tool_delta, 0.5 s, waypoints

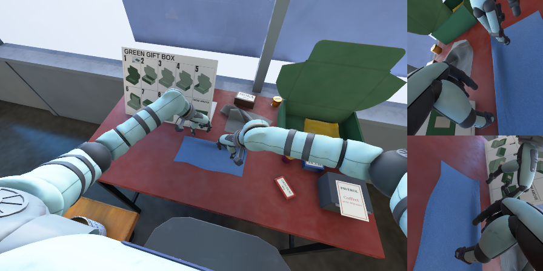R 79 599 350, 4 100 -5, -70 6 71, 30, tips 13 10 104, 13 69 105, 6 37 62. L -17 598 448, -6 100 -2, -96 -6 -28, 30, tips 12 -10 104, 13 -68 106, 6 -37 63. Base. Head 15 52. Camera 1465, -1 81 58, 100 1 0

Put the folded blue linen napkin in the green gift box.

R564535522493498439501t500500500i500500500m500500500 L537453522508498562500t500500500i500500500m500500500 B500500500 E500500
